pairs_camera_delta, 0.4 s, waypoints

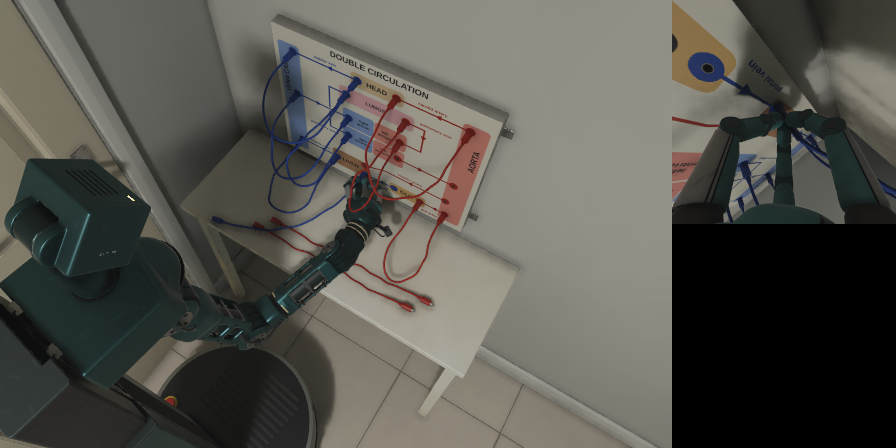R 65 -108 1386, -2 -74 67, -95 22 22, 6, tips 0 -10 150, 10 6 151, -10 6 151. Base. Camera 1262, -2 -50 -87

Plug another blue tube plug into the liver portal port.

position x=+1 y=+0 z=+0 rotation rx=-0.1 ry=+0.0 rz=+0.0 grip=+22 thumb thumb_x=+0 thumb_y=-12 thumb_z=+2 index index_x=+10 index_y=+5 index_z=+1 middle middle_x=-10 middle_y=+6 middle_z=+1
